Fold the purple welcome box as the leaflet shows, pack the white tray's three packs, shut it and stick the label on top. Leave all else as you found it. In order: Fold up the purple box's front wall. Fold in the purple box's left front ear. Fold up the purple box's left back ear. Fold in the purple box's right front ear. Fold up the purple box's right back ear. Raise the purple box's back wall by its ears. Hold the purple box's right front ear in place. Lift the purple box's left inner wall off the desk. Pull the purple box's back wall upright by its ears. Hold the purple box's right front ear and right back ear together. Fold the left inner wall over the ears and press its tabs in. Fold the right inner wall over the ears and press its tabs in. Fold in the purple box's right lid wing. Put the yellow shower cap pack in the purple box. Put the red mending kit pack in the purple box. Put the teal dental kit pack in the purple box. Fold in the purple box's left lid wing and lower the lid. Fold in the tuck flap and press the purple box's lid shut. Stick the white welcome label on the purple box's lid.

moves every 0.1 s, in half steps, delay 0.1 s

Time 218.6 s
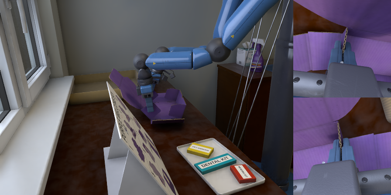C520 R498612569467594505505496600007e593557590 L499613514512599500500500600007e570544500

hold
R500502502500500500540
R500502500500500500540
R500502500500500500540
R500502500500500500540
R500502500500500500540
R500500500500500500540
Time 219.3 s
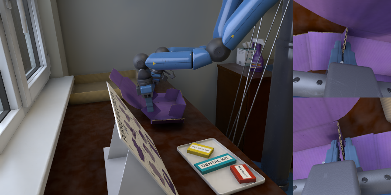C520 R498613569467594506505495600022e593557590 L499613514512599500500500600007e570544500

hold
R500498500
hold
hold
L502500500500500502500
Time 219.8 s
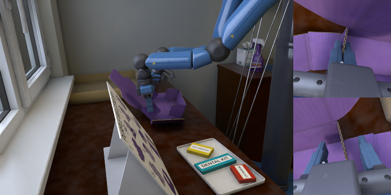C520 R498613569467594506505495600062e593557590 L499613514512599500500500600007e570544500

L506498500500500508500
R502500500 L510498500501500516500
R508498504500500504500 L514502500501500524500
R518498507498500508500 L516504501499500532500
R528498511498498512500 L516504501499500536500
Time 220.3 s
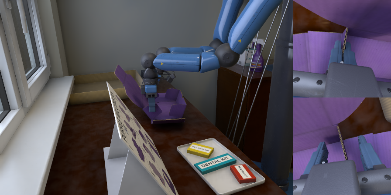C520 R499613569465594506505496600062e594558590 L501614514498600500500500600007e579550499

R532496515500498514500 L516506499501500536500
R532496515500498514500 L514508500501500536500
R532498513499496516500 L512510500499500536500
R532502509497496518500 L512512500499500534500
R532506505497496518500 L512512498501500534500
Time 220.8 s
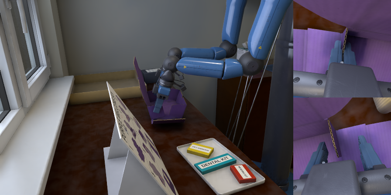C520 R507612573453588503503498600062e609561595 L505615514463593500499500600007e602559495

R528512497499496520500 L510510500501500528500
R524516489499498520500 L506510500499500520500
R519516485497498516500 L502506500500500510500
R510514488498498512500
R504508494
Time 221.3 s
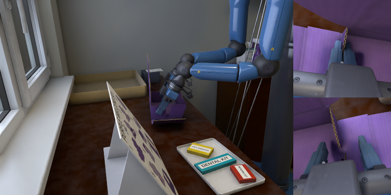C520 R514615571438579500500500600062e623561600 L507616514445584500500500600007e615561492

hold
R500500500
hold
R500500500500500500460
R500500500500500500460
R500500500500500500460
hold
R500500500500500500460
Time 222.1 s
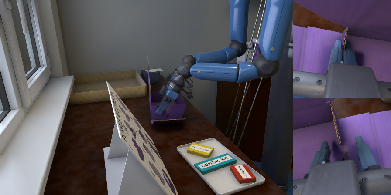C520 R515616571437578500500500600045e625561601 L507616514446584500500500600007e615561492

R500500500500500500470
hold
hold
hold
hold
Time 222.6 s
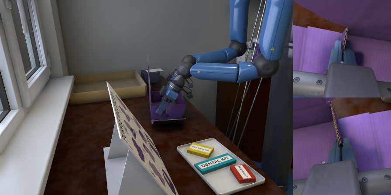C520 R515616571437578500500500600007e625561601 L507616514446584500500500600007e615561492

R498500500
R494504500500500494500
R490508498500498486500
R490512498501498482500
R492514500501500480500
R496514500501500480500
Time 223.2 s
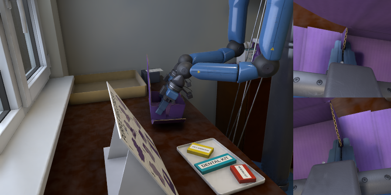C520 R513618570444583499499500600007e620561599 L507616514446584500499500600007e615561492

R496512500501500480500
R498516500501500478497
R496518500501502480500
R496526502
R498532500502500496506
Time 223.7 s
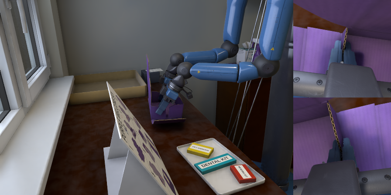C520 R512621570459591499499500600008e611561596 L507617514445584500500500600007e615561492

R502532502
hold
hold
hold
L498502500
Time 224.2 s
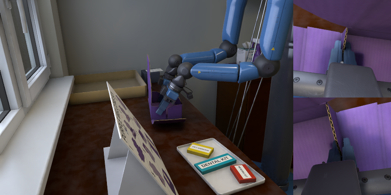C520 R512624570462593499499501600008e609561595 L507617514445584500500500600007e616561492

hold
hold
R502516502502502498490
hold
hold
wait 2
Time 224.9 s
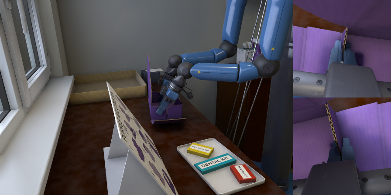C520 R512624570462593499499501600007e609561595 L507617514445584500500500600007e616561492

hold
hold
hold
L498502500500500498510
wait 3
L498488500
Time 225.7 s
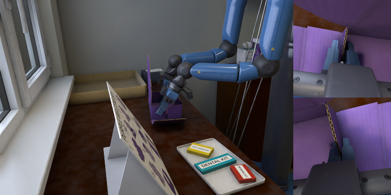C520 R512624570462593499499501600007e609561595 L507617514446584500500500600017e615561492

L498462500
L502438492502502498500
L509422476504502494500
L520434451511502482500
L532466425519504469500
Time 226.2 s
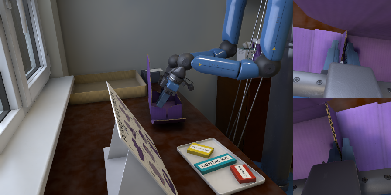C520 R512624570462593499499501600007e609561595 L509604512447585502500498600017e617561492

L535492407523508461500
L525506401521508461500
L509516398515506460500
L495526398509504462500
L487540408509502466500
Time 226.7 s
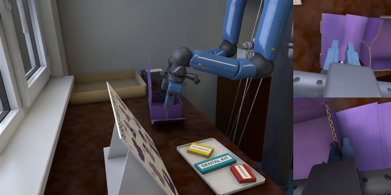C520 R512624570462593499499501600007e609561595 L516601487479595521502479598017e606560488

L486558430515502472500
L491566458519502483500
L496564488518502493500
L498546504512500498500
L498520506
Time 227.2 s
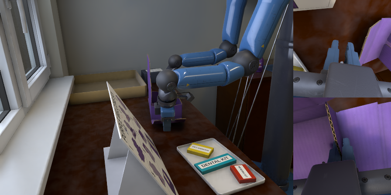C520 R512624570462593499499501600007e609561595 L514614472499594534500466594017e589554478

hold
L498502500500500500500
L498502500
hold
hold
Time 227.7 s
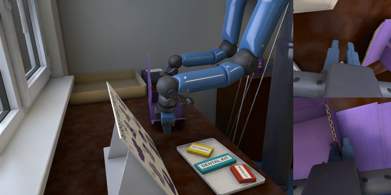C520 R512624570462593499499501600007e609561595 L514619472499593538499462593017e588554478

hold
L496502500
hold
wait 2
L504504512518498501484
L507506526534496499500
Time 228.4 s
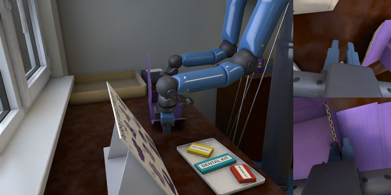C520 R512624570462593499499501600007e609561595 L514619472499593537499463593017e588554478

L505508542538498499500
L500510554534500501500
L498512560520500501500
L496512558508500500500
L497512542
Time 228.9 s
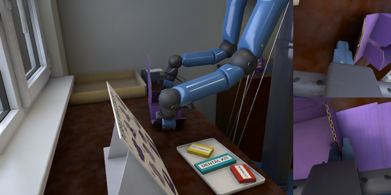C520 R512624570462593499499501600007e609561595 L515621486499578563498437578000e587553477

L497508524
L498494514
L498480510
L498470510
L498466514
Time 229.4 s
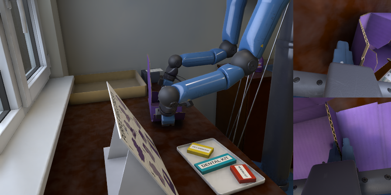C520 R512624570462593499499501600007e609561595 L515619492498578563499437578000e589554479

L499466522
L497468524
L497482516
L498494506
hold
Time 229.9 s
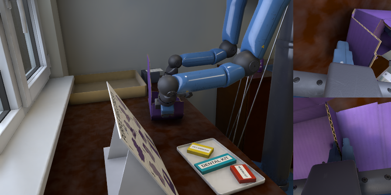C520 R512624570462593499499501600007e609561595 L514612496498578563498437578000e591555482

hold
L500494508498498504540
L499486518496496508540
L497484524498498510540
L493488526500500512540
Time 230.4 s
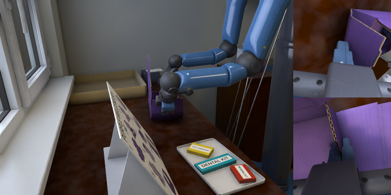C520 R512624570462593499499501600007e609561595 L515610499494579561499439579000e594557483

L491492528498500512540
L489496530496500512540
L489498536496500514539
L491500540496500514500
L493500544496500514500
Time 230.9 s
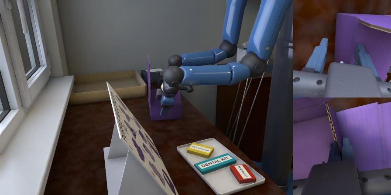C520 R512624570462593499499501600007e609561595 L513608507484580558507442581062e600558486

L494500546498498512500
L494508548500498512500
L494516546498500514500
L497528534489496518500
R502516502 L499536520481492521500
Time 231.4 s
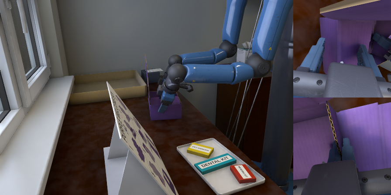C520 R512624570462593499499501600007e609561595 L511609518473578556514446583065e606560489

L502536504473490519500
L502528492469488515500
L502524486468486513500
L505522484468484511500
L504520486468484509500
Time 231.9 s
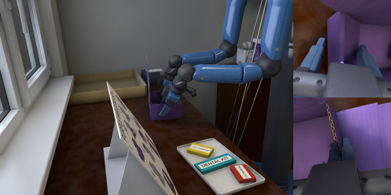C520 R512624570462593499499501600007e609561595 L512616518455584530511471595066e617561491

L504520488468482509500
L502522488468482509500
L502522490472484507500
L500514494482490503500
hold
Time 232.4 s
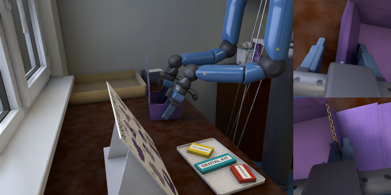C520 R512624570462593499499501600007e609561595 L514620516445584499497499600066e621561491

hold
L498504498500500500460
L498504498500500500460
L498504498500500500460
hold
L498504498500500500460
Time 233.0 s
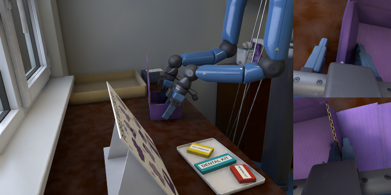C520 R512624570462593499499501600007e609561595 L514620516445584498497500600050e621561491

L498504498500500500460
L498504498500500500472
hold
L498502502500500500500
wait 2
L498508502
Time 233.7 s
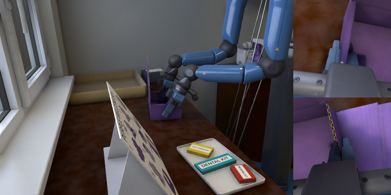C520 R512624570462593499499501600007e609561595 L514620515446584498496500600013e620561491

L496514500
L496520500
L496524500
L496526500
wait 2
L496526500500500500510
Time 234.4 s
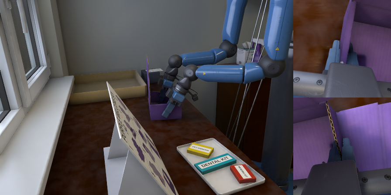C520 R512624570462593499499501600007e609561595 L514620515446584498496500600013e620561491

L496526500500500500504
hold
hold
hold
hold
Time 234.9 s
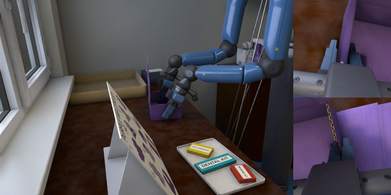C520 R512624570462593499499501600007e609561595 L514621515447585498497500600019e620561491

hold
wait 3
L494518498500500504506
hold
hold
hold
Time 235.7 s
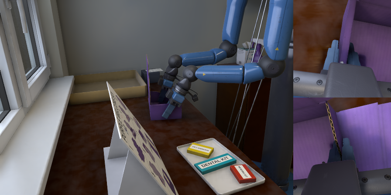C520 R512624570462593499499501600007e609561595 L514621515447585499497499600017e620561491

hold
hold
hold
hold
L494518498498498502477
hold
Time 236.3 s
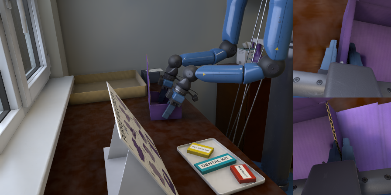C520 R512624570462593499499501600007e609561595 L514621515447585499497499600023e620561491

hold
hold
L494516500500500504500
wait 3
L494518500500500504508
L494520500
L494522500
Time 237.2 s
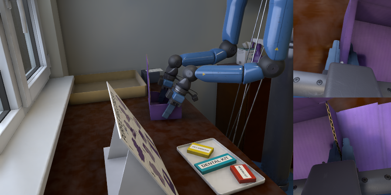C520 R512624570462593499499501600007e609561595 L514621515447585498496500600013e620561491

L494524500
hold
hold
hold
L494518500500500504510
L494510500
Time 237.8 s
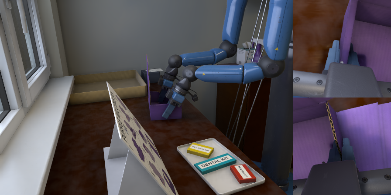C520 R512624570462593499499501600007e609561595 L514621515447585498496500600020e620561491

L494502498
L494498498
L494498500
L494502500500500504491
L494506500500500502500
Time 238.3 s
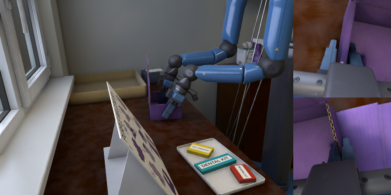C520 R512624570462593499499501600007e609561595 L514621515446584498496500600024e620561491

L496512500
L496514500
L496518498
L496522498
L496524498
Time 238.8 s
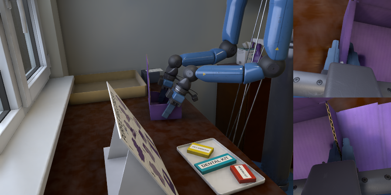C520 R512624570462593499499501600007e609561595 L514621515446584498496500600015e620561491

hold
L496522498
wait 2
R502512502502500498510
R502508502
R502502502
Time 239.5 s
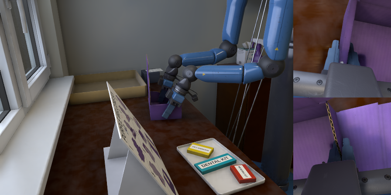C520 R512624570462593499499501600007e609561595 L514621515447585498496500600015e620561491

R502498502
hold
hold
hold
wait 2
R496504500
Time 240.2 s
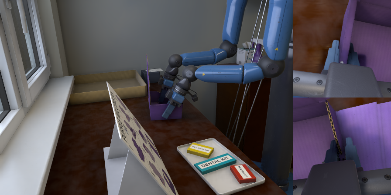C520 R512623570463593500499500600017e609561595 L514621515447585499496499600015e620561491

R494504498
hold
R496502500
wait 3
L494520498498500504495
hold
hold
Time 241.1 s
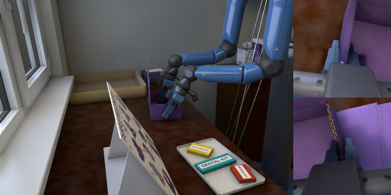C520 R512623570463593500499500600017e609561595 L514621515447585498497500600015e620561491

hold
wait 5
L496520498500500504500
hold
L494518498
hold
